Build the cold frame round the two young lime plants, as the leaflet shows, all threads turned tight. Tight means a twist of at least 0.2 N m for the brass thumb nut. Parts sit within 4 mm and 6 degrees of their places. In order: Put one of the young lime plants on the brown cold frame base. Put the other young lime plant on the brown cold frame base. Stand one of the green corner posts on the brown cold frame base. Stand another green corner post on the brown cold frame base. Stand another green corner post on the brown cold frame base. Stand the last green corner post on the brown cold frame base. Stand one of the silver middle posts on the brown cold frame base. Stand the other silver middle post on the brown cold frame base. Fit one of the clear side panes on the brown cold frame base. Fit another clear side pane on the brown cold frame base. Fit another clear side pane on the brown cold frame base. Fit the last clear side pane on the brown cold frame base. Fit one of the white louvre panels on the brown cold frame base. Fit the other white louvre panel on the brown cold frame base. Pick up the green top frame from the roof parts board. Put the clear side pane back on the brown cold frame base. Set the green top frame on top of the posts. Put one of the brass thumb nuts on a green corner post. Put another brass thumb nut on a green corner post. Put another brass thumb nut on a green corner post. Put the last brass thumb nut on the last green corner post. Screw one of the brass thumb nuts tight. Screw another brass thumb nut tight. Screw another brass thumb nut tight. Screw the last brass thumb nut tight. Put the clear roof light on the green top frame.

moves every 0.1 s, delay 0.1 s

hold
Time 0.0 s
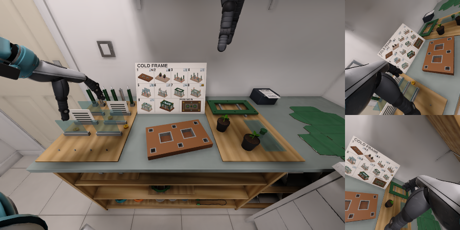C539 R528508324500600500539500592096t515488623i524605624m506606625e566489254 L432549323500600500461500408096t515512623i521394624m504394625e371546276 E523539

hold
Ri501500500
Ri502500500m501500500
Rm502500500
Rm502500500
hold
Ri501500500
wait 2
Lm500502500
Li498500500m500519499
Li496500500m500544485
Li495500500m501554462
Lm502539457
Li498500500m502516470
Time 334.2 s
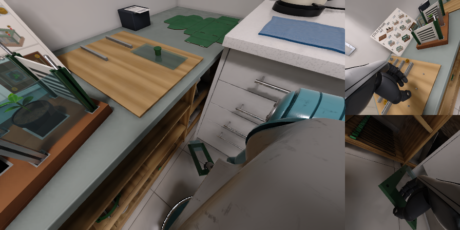C554 R563729288502599490474510596031t515525624i523572625m506571626e560609269 L390527176500600500549500413020t515470624i524435625m507435625e436524111 E453554

R500499500t503523493i499484496m499486495
hold
hold
R500499499502500500500e500500493
R501498498503500499500e499500486
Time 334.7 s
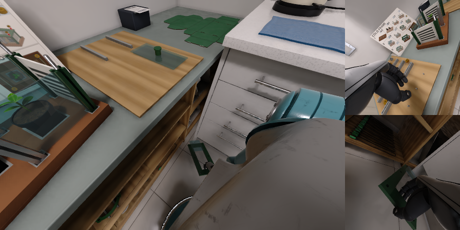C554 R563729289502599490474510596031t515525624i524571625m506571626e560609269 L390527176500600500549500413020t515470624i524435625m507435625e436524111 E453554

R500496497504499498500e498499476
R500494498506499498500e498498469
R498493496507499497500e497498470
R498492496507499497500e496497475
R498492497507499497500
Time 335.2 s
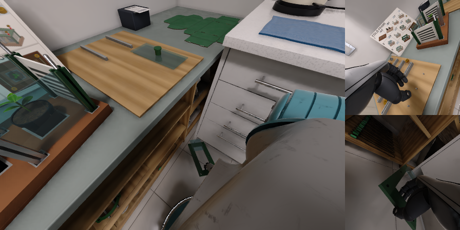C554 R563727287506600498472504596031t515525624i524571625m506571626e559609258 L390527176500600500549500413020t515470624i524435625m507435625e436524111 E453554

R499493498506499497500
hold
Re506498496
R500499500
Re510498500
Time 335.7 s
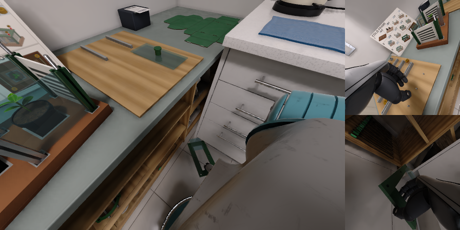C554 R563725287510599503471500596031t515525624i524571625m506571626e558608252 L390527176500600500549500413020t515470624i524435625m507435625e436523111 E453554

hold
Re509498502
hold
Re509499503
hold
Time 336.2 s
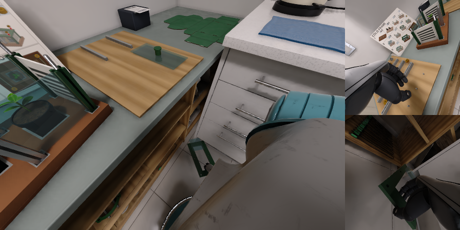C554 R563725286510599503472500596031t515525624i524571625m506571626e562607253 L390527176500600500549500413020t515470624i524435625m507435625e436524111 E453554

Re508499504
hold
Re508499506
hold
Re507499507
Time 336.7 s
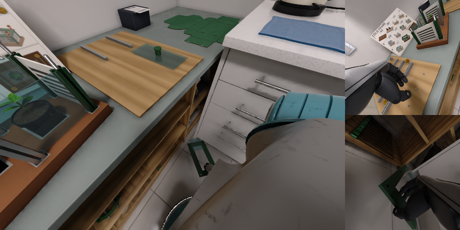C554 R563725287509600503471500596031t515525624i524571625m506571626e566607255 L390527176500600500549500413020t515470624i524435625m507435625e436524111 E453554

hold
Re507499508
hold
Re505500510
hold
